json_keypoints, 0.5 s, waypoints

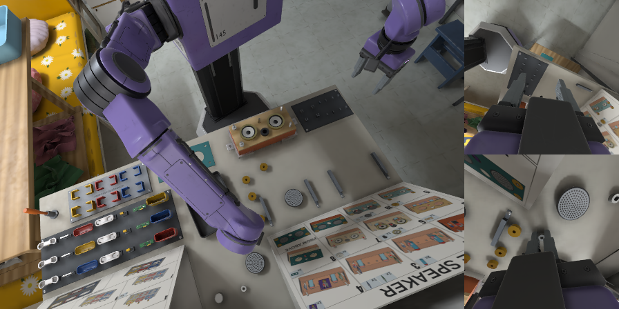R 604 -306 20, 0 0 -100, 54 -84 0, 13. L 466 198 141, 0 0 -100, 100 5 0, 63. Base. Camera 643 -291 685, -36 11 -93, 54 83 -11
{"right": {"points": [603.4, -306.5, 139.9, 594.9, -292.5, 19.9, 612.3, -320.0, 19.8]}, "left": {"points": [466.2, 197.6, 261.2, 507.4, 199.4, 141.1, 424.5, 195.6, 141.3]}, "base": [0.0, 0.0, 0.000]}

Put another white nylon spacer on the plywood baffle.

{"right": {"points": [557.9, -234.2, 196.8, 552.7, -225.5, 76.8, 563.4, -242.4, 76.8]}, "left": {"points": [465.8, 198.0, 261.3, 507.0, 199.8, 141.2, 424.2, 196.0, 141.4]}}
